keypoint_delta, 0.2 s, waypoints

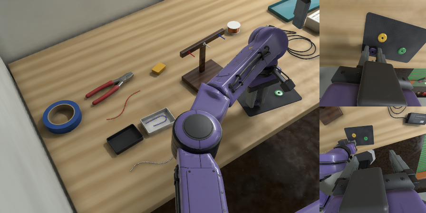R 353 495 702, 0 100 0, 91 0 42, 94. L 227 730 639, 0 100 0, 93 0 37, 24. Camera 758, -6 76 65, 100 7 0

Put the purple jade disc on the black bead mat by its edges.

R500500500 L500511500479500492521500509
